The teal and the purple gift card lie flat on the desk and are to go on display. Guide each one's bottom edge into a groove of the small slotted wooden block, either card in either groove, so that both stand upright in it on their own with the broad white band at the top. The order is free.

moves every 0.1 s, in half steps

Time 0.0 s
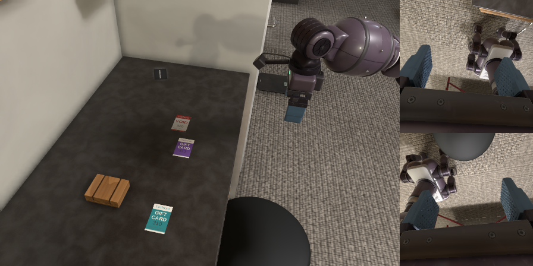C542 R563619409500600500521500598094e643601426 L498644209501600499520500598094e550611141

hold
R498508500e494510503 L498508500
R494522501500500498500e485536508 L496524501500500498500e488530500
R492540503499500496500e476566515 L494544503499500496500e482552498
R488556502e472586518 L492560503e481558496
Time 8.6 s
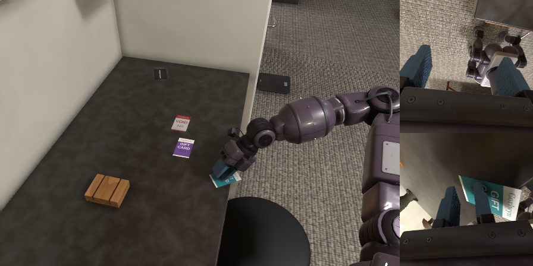C542 R521686410439576479572565525024e634634430 L498669209501600500520500598094e557610147

hold
hold
hold
R502494502500500500500
R508486501498502500500e514510498
R524480501498504512500e547528492
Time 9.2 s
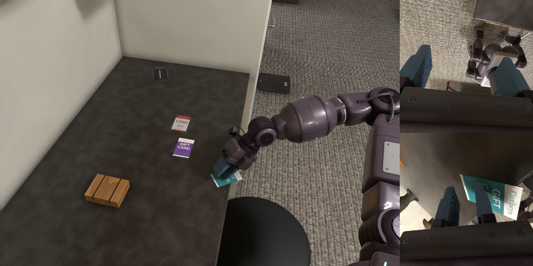C542 R522685411439576479572565524026e636634429 L498669209501600499520500598094e557610147

R540476501495506525500e580546481
R553480501492508533500e597560471
R555492503491508536500e598568463
R551500501489508538500e595574457
R551504501489508542500e590588450
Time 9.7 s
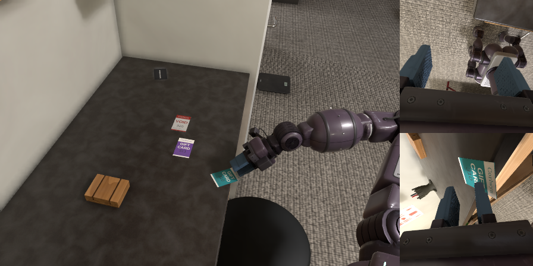C542 R534681411419555479552584515026e659650422 L498668209501600499520500598094e557610147

R547512502490508544500
R541520503490510548500
R527528503488510550500
R514532500488510548500
R500530498489508540500
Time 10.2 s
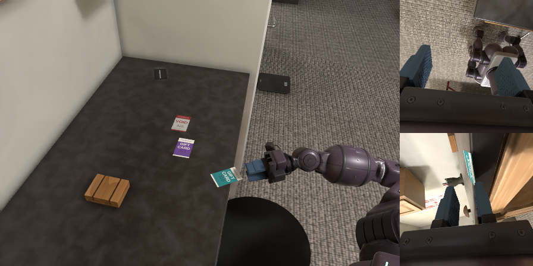C542 R543687412402514483514599504026e673690403 L498668209501600499520500598094e557610147

R494526497492506529500
R494514499
R498506500499500504500
hold
R500502500500500500500
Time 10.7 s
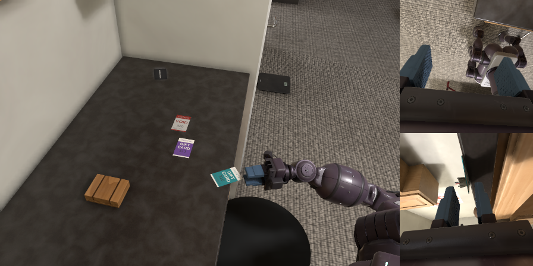C542 R542690411401500485500600499026e670707394 L498668209501600499520500598094e557610147

R498502500
R490502499
R480500499
R471500498
R467500496
